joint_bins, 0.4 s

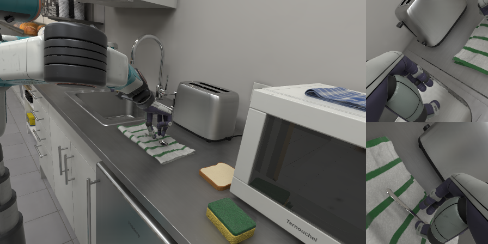R joints -47 114 42 125 56 -52 53, 508 -278 943, 7 -18 -98, 97 25 2, 20, tips 15 30 122, 24 65 123, 6 65 123, -9 31 78, -18 32 70. L joints 99 31 -78 124 64 -90 74, 461 -11 1043, 0 0 -100, -96 29 0, 26, tips 15 -27 122, 21 -68 123, 4 -68 122, -13 -68 120, -27 -70 108. Torso joints 353. Camera 83 -933 1289, 59 73 -35, 80 -59 13

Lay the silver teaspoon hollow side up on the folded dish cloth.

167 103 128 136 166 106 96 72 128 126 128 128 130 129 128 130 128 128 128 128 128 128 128 128 128 128 128 128 128 128 71 128 128 128 128 128 128 128 128 128 128 128 128 128 128 128 128
